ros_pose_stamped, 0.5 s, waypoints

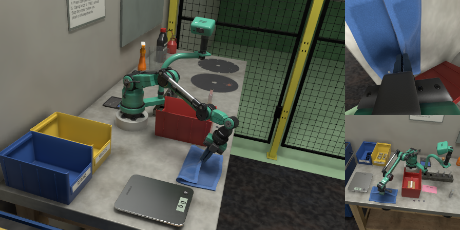R 399 113 928, -27 -28 -92, -65 -65 39, 2. Camera 1120 -511 1595, -74 48 -47, 50 86 10
pose: {position: {x: 0.3992, y: 0.1129, z: 0.9280}, orientation: {x: 0.905, y: -0.376, z: -0.075, w: 0.183}}
gripper: {position: 0.0023}

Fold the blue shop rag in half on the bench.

pose: {position: {x: 0.4350, y: 0.1485, z: 0.9136}, orientation: {x: 0.918, y: -0.382, z: -0.039, w: 0.096}}
gripper: {position: 0.0004}
